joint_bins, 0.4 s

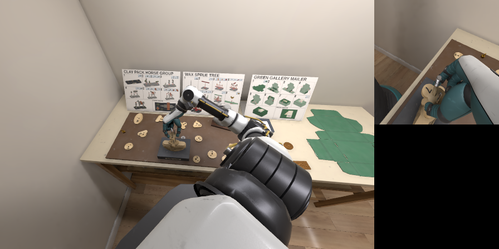R joints 5 53 116 94 -86 -15, 356 -265 174, -34 27 -90, 63 78 -1, 18, tips 15 22 124, 15 67 125, 7 44 67, -10 41 60, -22 40 54. Torso joints 446. Base. Head -45 50. Camera 45 -60 694, 45 -45 -77, -71 -71 0

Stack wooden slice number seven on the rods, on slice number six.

122 105 112 107 123 108 9 128 128 128 128 128 128 128 128 128 128 128 128 128 128 128 128 128 128 128 128 128
